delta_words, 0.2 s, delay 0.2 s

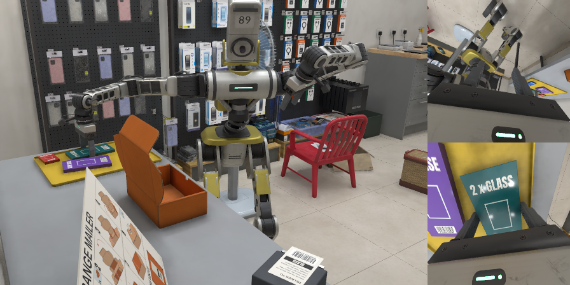R -512 584 1495, 0 100 0, -61 0 79, 87. L 278 353 1390, -27 87 41, -71 11 -69, 60. Base. Camera 602, 0 34 94, 100 -1 0

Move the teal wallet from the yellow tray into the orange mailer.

R right 3 up 40 near 3 close 10 B500500500
